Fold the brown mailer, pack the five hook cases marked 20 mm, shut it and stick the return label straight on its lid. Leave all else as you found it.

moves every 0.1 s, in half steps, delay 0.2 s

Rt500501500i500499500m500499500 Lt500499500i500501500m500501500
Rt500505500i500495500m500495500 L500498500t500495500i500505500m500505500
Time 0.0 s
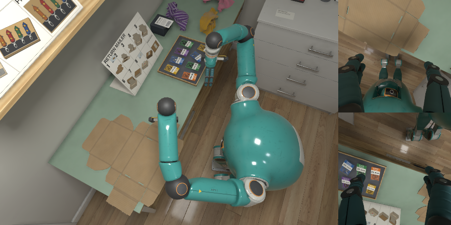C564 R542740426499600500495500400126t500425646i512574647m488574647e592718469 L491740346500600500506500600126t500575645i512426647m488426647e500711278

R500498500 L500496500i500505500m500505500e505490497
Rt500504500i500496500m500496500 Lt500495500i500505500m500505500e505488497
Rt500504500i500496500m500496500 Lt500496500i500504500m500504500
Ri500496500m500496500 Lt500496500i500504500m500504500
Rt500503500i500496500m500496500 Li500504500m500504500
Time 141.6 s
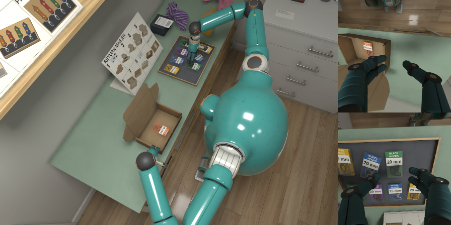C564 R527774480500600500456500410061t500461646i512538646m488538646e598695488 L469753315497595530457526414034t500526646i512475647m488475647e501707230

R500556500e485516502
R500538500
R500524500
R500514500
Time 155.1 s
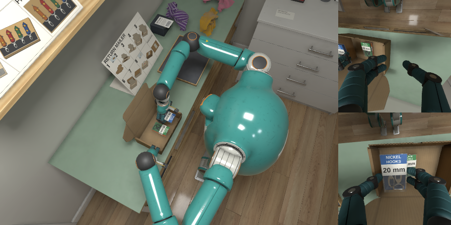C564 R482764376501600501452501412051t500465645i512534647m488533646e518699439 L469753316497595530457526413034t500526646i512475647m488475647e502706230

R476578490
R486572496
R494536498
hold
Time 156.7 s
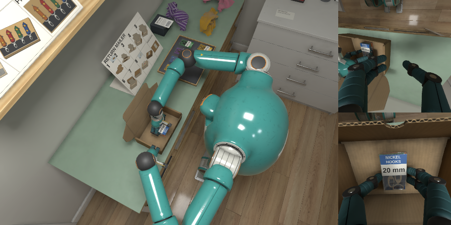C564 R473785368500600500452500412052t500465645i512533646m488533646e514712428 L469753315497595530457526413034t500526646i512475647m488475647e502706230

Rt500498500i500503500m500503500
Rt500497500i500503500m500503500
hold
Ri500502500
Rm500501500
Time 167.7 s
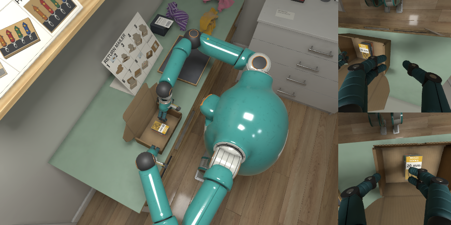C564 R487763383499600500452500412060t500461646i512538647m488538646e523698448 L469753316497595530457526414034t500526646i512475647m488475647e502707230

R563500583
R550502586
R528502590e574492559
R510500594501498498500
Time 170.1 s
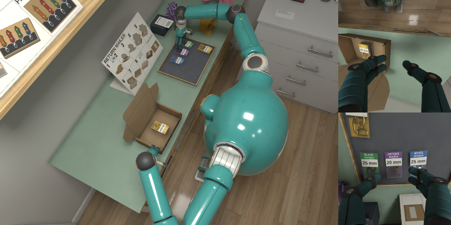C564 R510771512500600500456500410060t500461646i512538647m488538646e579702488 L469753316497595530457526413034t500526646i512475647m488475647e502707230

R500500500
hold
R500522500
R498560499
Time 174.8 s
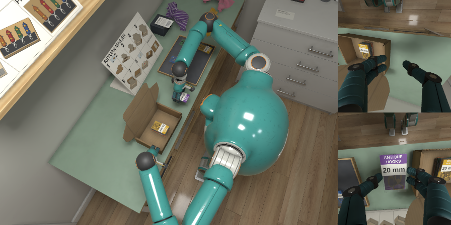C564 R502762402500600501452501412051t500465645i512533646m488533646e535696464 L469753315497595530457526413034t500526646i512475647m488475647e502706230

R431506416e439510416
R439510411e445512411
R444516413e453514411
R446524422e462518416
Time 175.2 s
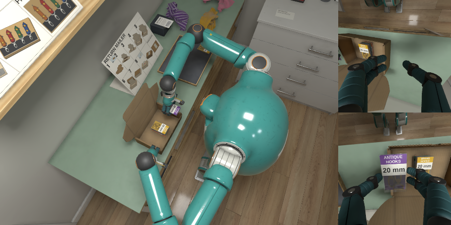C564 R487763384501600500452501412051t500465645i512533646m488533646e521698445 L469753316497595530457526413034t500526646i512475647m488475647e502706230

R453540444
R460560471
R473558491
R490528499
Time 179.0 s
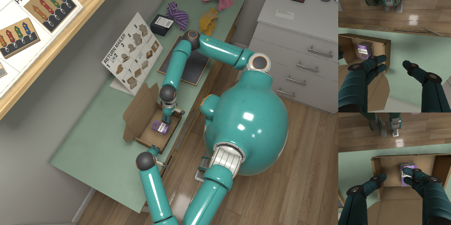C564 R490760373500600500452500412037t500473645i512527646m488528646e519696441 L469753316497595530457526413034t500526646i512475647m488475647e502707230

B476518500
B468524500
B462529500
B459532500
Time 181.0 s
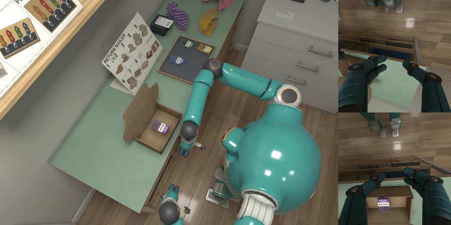C564 R512760331500600500452500412040t500471646i512528646m488528647e541696399 L491753273497595530457526413034t500526646i512475647m488475647e523707188

R499468527506486502500 L480494520504514507500
R500436554512470503500 L463488540506526516500
R498426564513464505500 L455484546508530519500
R497432559514464504500t500503500i500497500m500497500 L455486546509530519500t500503500i500497500m500497500
R494434554514466504500t500505499m500496499 L455486546509532519500
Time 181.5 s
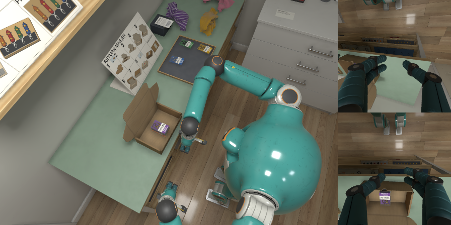C564 R512751338498600505465504406040t500471646i512528646m488528647e545689403 L486752278494594534445525421034t500526646i512475647m488475647e518705191

R492436554514466504500t500502500m500497500 L455486546509532521500i500498500m500498500
R492440554514466504500t500505499i500497500m500496499 L455486546509530519500
R490444553514464504500t500499500i500500501m500500501 L455486546509530519500
R487448550515464504500t500499500e526468517 L455486546509530519500
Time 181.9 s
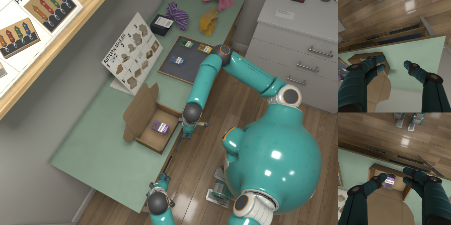C564 R511737351492599514491513401034t500474645i512525646m488525646e550682409 L476749289490590542424521438040t500529646i512472647m488472647e509715198

R483450547515466504500i500501500m500501500 L455486546509530519500
R482454545514466504500 L455486544509532521500
R480458544514466504500 L455486544509532521500
R478460544513466505500 L455486546509530519500
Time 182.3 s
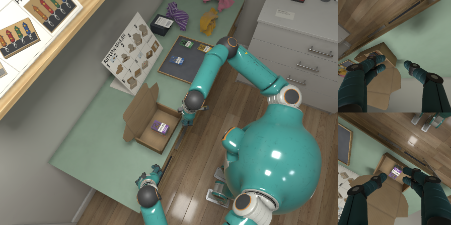C564 R508725362485596521516524404034t500474645i512525647m488525647e556676413 L466745299489585551410513459040t500529646i512472647m488472647e501721207

R475464539513464505500 L455486546508530519500
R473468538514464504500 L455486546507530520500
R473470538514466504500 L455486546509530521500
R472474536513466505500 L453486546509530519500
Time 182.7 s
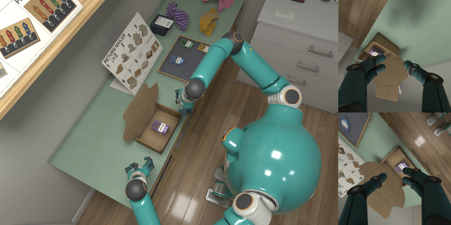C564 R503717371475593526540534415034t500474645i512525647m488525646e560674416 L456742310490580559402501483040t500529646i512472647m488472647e495725217

R469478533513464505500 L455486546509530519500
R467484531513464505500 L455486546509530519500
R465486530513466505500e513498512 L453486546509530519500
R463488530513466505500 L453486546509530521500
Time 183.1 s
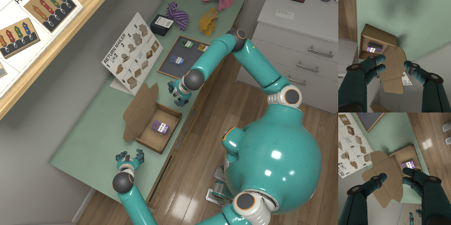C564 R496711379465590527559543432034t500474645i512525647m488525646e563674419 L446739320494575566401487506040t500529646i512472647m488472647e490727229

R460492527514466504500 L458486543508528519500
R452498525510472501500 L474492526505518512500
R440500524505480497500
R419502518498490493500
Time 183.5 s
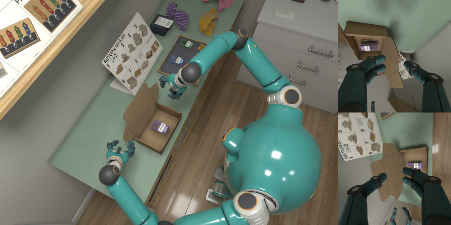C564 R487709385457586526572551453034t500474645i512525647m488525646e564675421 L437736330500570572407474526040t500529646i512472647m488472647e486726241

R402504518496498491500 L501500498
R401518522494500490500
R415528525496500493500
R450522518
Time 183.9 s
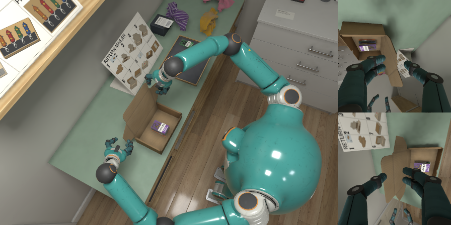C564 R472709389460589522578546458034t500474645i512525647m488525646e556678414 L437736330500569572408473526040t500529646i512472647m488472647e486726240

R484506506500500500500
hold
hold
R495520503
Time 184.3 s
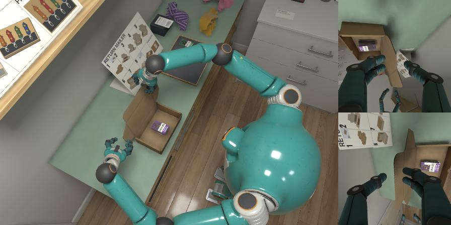C564 R460713393463591520580542457034t500474645i512525647m488525646e549681406 L437736330500569572407473526040t500529646i512472647m488472647e486726240

R490538508500502500500t500503500i500497500m500497500
R490546508t500504499i500497499e498518508
R490540508t500502500i500497500e498514506
R495526505t500505499i500496499m500496499
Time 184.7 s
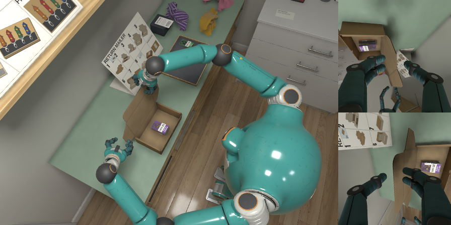C564 R459717394463591521580542456033t500475645i512525646m488524646e548683406 L437736330500569572407473526040t500529646i512472647m488472647e486726240

Rt500500501i500499501m500500501
Rt500503499i500497499m500497499
Rt500502501i500497501m500497501
Rt500504500i500496500m500495500
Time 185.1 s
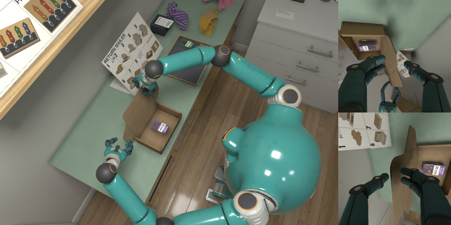C564 R458723395463591521579542456026t500478645i512521646m488521646e548685407 L437736330500569572407473526040t500529646i512472647m488472647e486726240

Rt500503501i500496501
Rt500504500i500495500m500495500
Rt500504500i500495500m500495500
Rt500505500i500495500m500495500
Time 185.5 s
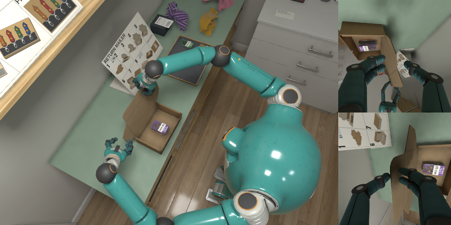C564 R458723395463591521579542456018t500482645i512517647m488517646e548685407 L437736330500569572407473526040t500529646i512472647m488472647e486726240

Rt500504500i500495500m500495500
Rt500504500i500495500m500495500
Rt500504500i500494500m500495500
Rt500499500i500499500m500499500
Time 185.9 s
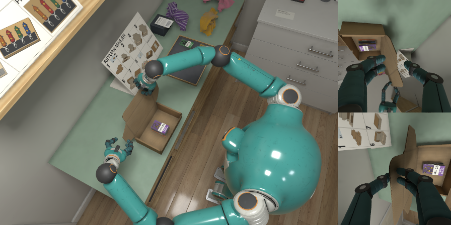C564 R458723395463591521579542456007t500487645i512511647m488511647e548685407 L437736330500569572407473526040t500529646i512472647m488472647e486726240

Rt500508496i500493497m500494497
Rt500517491i500487493m500487493
Rt500523488i500483491m500483491
Rt500520489m500484492
R502498499501500502500
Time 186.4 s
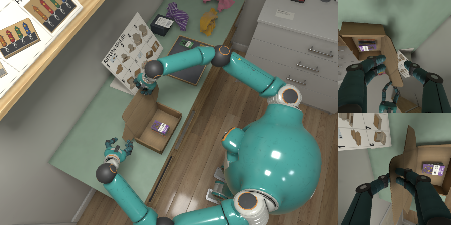C564 R458723395464591521580542456001t500490644i512508646m488508646e548685407 L437736330500569572407473526040t500529646i512472647m488472647e486726240

R519500491507500514500
R538502481514502526500
R550506476517500531500
R550510476517500531500
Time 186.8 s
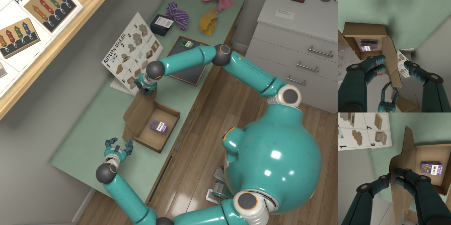C564 R460723394457587524576549458000t500491644i512508646m488508646e552685413 L437736330500569572407473526040t500529646i512472647m488472647e486726240

R545518477517500531500
R539524477517500531500
R534530480517500531500
R525536484519500532500
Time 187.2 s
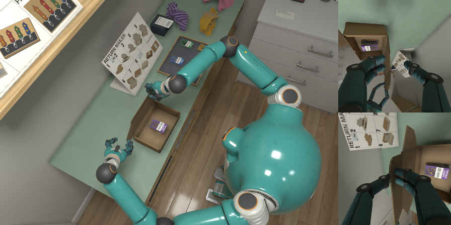C564 R470725389438570535562571466000t500491644i512507645m488508645e559685421 L437736330500569572407473526040t500529646i512472647m488472647e486726240

R515542490519500532500
R510548494519500532500t500522488i500489495m500489495
R505552495519500532500t500522489i500492497m500491497
R501556498519500532500
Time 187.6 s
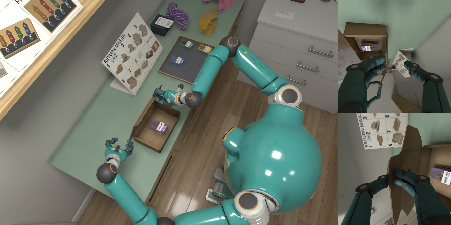C564 R476729386423547543541588477000t500489645i512503643m488503643e559690422 L437736330500569572407473526040t500529646i512472647m488472647e486726240

R496556501518500534500t500522488
R493550502517500529500i500489495m500489495
R498522499507500506500
R501490498492500483500e506472502
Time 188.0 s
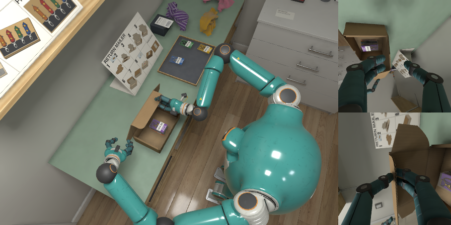C564 R476737385415523547520597488000t500491644i512506645m488505645e555699421 L437736330500570572407473526040t500529646i512472647m488472647e486726240

R501470498486502474500
R498466499487502470500t500519490i500486493m500487493
R493464502485500469500
R491464504486500474500t500514493i500490495m500490495
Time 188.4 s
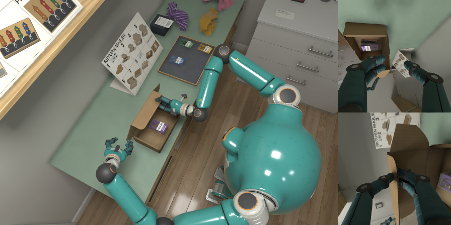C564 R476736385417531547527595485000t500492643i512506646m488506646e556695421 L437736330500569572407473526040t500529646i512472647m488472647e486726240

R493476502491500485500t500505498i500497499m500497499
Rt500500499i500501501m500501501
Rt500499499i500503500m500503500
Rt500498499i500504500m500504500
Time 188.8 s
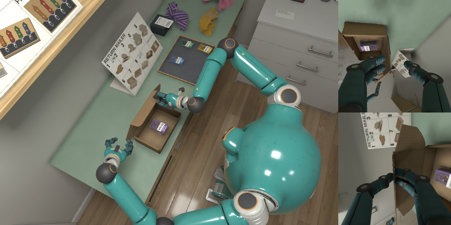C564 R475731386423547543541588477000t500490644i512506645m488506645e558689422 L437736330500569572407473526040t500529646i512472647m488472647e486726240

Rt500497500i500505500m500505500
Rt500486501i500514501m500514501
Rt500482501i500514501m500515501
Rt500482501
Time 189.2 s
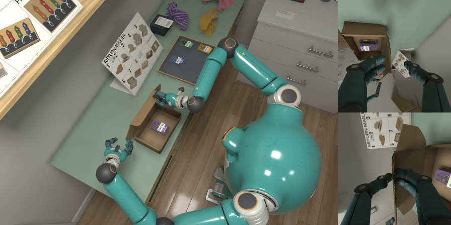C564 R475730386423547543541588477008t500486644i512511646m488511646e558689422 L437736330500569572407473526040t500529646i512472647m488472647e486726240

Rt500493500i500506500
R503500505499500498500t500501500
R512494524494500490500t500505500
R525486548492500483500t500502500i500504500m500503500
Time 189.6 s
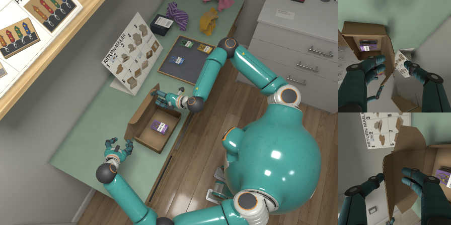C564 R475730386423547543541588477038t500469645i512523647m488524647e558689422 L437736330500569572407473526040t500529646i512472647m488472647e486726240

R540482566491500481500m500503500
R548484577487498480500
R540488575481496485500t500499500
R528494567476492488500
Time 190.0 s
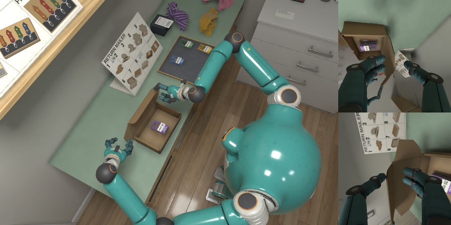C564 R482728397429558540551581472038t500472645i512527647m488527647e573685432 L437736330500569572407473526040t500529646i512472647m488472647e486726240

R516498558471488492500
R509498552466486497500
R508500550463486499500
R506500547463486499500
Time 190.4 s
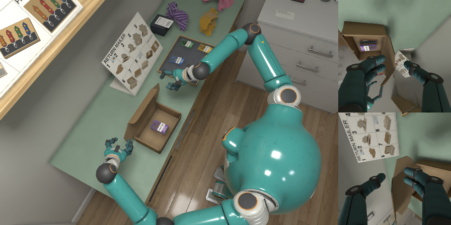C564 R488727410432570522559570461040t500471645i512528647m488528647e590686440 L437736330500569572407473526040t500529646i512472647m488472647e486726240

R505500543465486499500
R503500536465486499500e535510509
R503502530465484499500
R502504525465484499500
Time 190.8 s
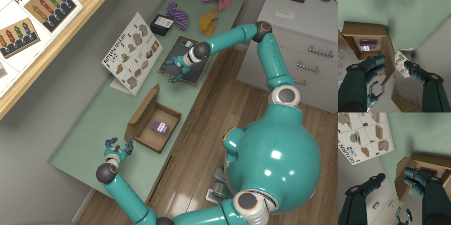C564 R489727418431573499564560451040t500471645i512528647m488528647e599689443 L437736330500569572407473526040t500529646i512472647m488472647e486726240

R501506519463486499500
R501504513468486498500
R501502504480490499500
hold
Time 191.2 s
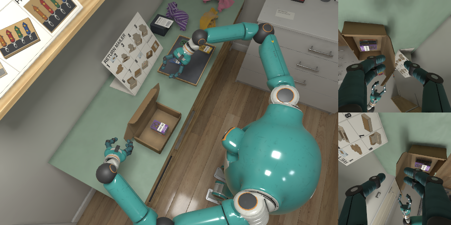C564 R490728424434568469571543444040t500471645i512528647m488528647e602695445 L437736330500569572407473526040t500529646i512472647m488472647e486726240

hold
hold
R476530488499502498500t500504500i500496500m500497500 L500526523t500495500i500504500m500505500
R453556475496502493500t500504499i500497499m500496499 L501550544502500501500i500505500
